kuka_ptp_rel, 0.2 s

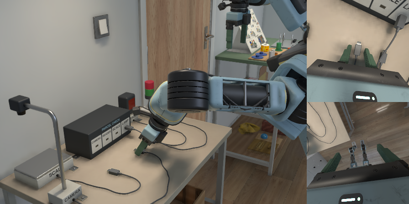R joints 155 26 -92 97 -55 100 -106, 423 -88 328, 0 0 -100, 0 -100 0, 110. L joints -36 122 41 115 57 -53 86, 545 360 16, 49 13 -86, 26 -96 0, 38. Torso joints 397. Base. Camera -157 1154 628, 58 -72 -38, -78 -62 -2

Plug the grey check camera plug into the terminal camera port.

L: PTP_REL {A1 -0.06, A2 0.05, A3 -0.02, A4 -0.03, A5 -0.02, A6 0.03, A7 0.03}
L: GRIP(0.0)
